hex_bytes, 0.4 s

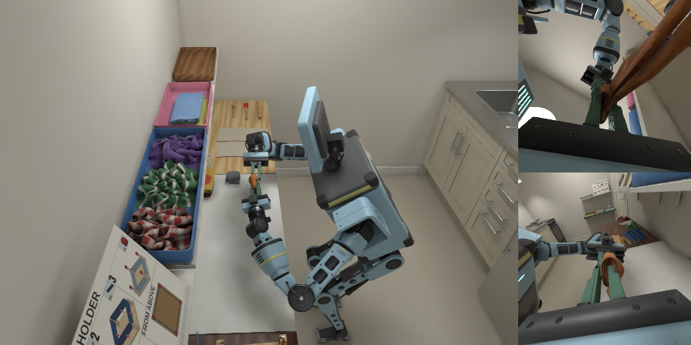R 5 1031 1270, 3 29 -96, -100 1 -3, 14. L 2 1046 1235, -4 -24 97, -94 34 5, 13. Base. Camera 1348, 1 62 78, 100 -2 0

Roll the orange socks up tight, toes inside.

7FF800799800800800DF2800800800800800800E49800800800
